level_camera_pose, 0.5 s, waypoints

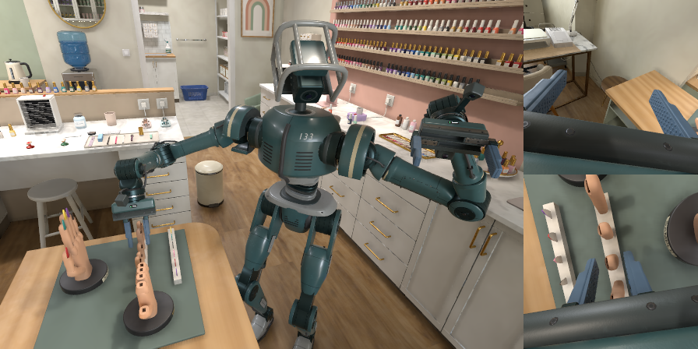R -333 568 662, 14 91 -40, -94 0 -34, 34. L 350 208 470, -36 23 -91, -93 2 37, 110. Base. Camera 652, 2 46 89, 100 -3 0
R417642415514591460406500466034 L587552368464523409407502537110 B500500500

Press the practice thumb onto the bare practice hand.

R417648416514591460406500466034
